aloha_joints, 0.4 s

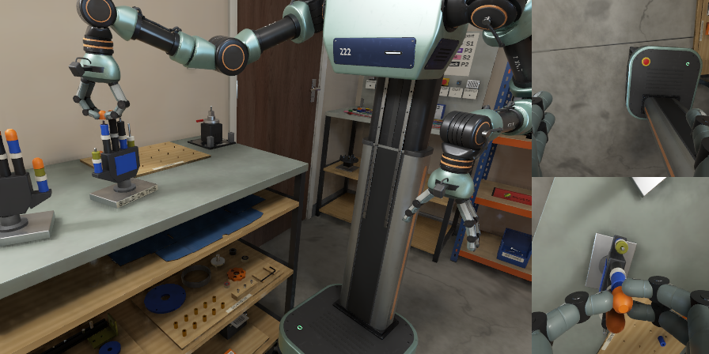R joints 60 10 50 2 -107 42, 676 -351 1065, 5 -7 -100, 63 -77 9, 8, tips 0 -14 129, 12 10 131, -12 12 131. L joints -53 15 141 9 -88 102, 151 262 861, 0 0 -100, 0 -100 0, 126, tips 0 75 145, 12 -74 147, -12 -74 147. Torso joints 801. Base. Camera 897 479 1226, -63 -69 -36, -75 66 4
[-0.922, 0.263, 2.465, 0.158, -1.528, 1.775, 1.00, 0.000, 0.075, 0.145, 0.012, -0.074, 0.147, -0.012, -0.074, 0.147, 1.043, 0.179, 0.878, 0.030, -1.864, 0.739, 0.06, 0.000, -0.014, 0.129, 0.012, 0.010, 0.131, -0.012, 0.012, 0.131, 0.801, 0.000, 0.000, 0.000]

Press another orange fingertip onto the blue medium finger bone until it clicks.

[-0.921, 0.263, 2.465, 0.157, -1.528, 1.774, 1.00, 0.000, 0.075, 0.145, 0.012, -0.074, 0.147, -0.012, -0.074, 0.147, 1.041, 0.178, 0.875, 0.031, -1.858, 0.739, 0.00, 0.000, -0.002, 0.123, 0.012, 0.001, 0.127, -0.012, 0.000, 0.123, 0.801, 0.000, 0.000, 0.000]
